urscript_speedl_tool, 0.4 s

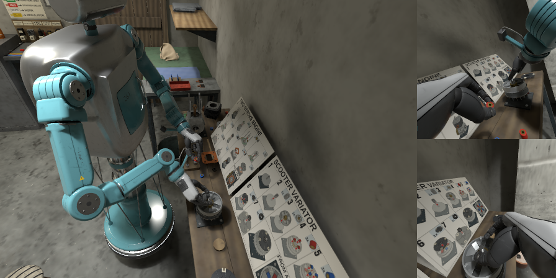R 37 710 471, 72 68 15, 19 2 -98, 22, tips 15 22 124, 15 72 125, 7 44 69. L -18 701 664, 16 82 -55, -81 43 41, 4, tips 14 -34 124, 15 -61 125, 7 -45 63. Base. Camera 836, 4 66 75, 100 -6 0

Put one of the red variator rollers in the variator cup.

speedl(in_tool([0.084, -0.036, -0.042, 0.50, 0.32, 0.18]), a=5) # right
rq_move(196) # right
set_thumb([0.000, 0.000, 0.000]) # right
set_index([0.000, 0.000, 0.000]) # right
set_middle([0.000, -0.001, 0.007]) # right
speedl(in_tool([-0.089, 0.038, -0.111, 0.25, -0.32, 0.58]), a=5) # left
rq_move(255) # left
set_thumb([0.000, 0.000, 0.000]) # left
set_index([0.000, 0.000, 0.000]) # left
set_middle([0.000, 0.000, 0.000]) # left
set_base([0.000, 0.000, 0.000])
